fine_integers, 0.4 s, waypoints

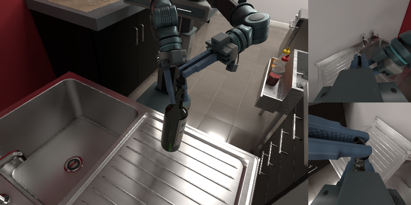R 853 450 1135, 47 51 -72, 74 -67 0, 30. L 846 450 1228, 81 -49 -33, -54 -84 -6, 9. Camera 1245 578 1501, -64 -34 -69, -51 86 4
85328,45030,113459,-24348,-10750,-9862,3006,84572,45017,122791,22448,-7011,16281,938

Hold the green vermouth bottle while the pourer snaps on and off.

85265,44981,113457,-24374,-10730,-9877,0,84644,45289,121991,22740,-7103,15941,6
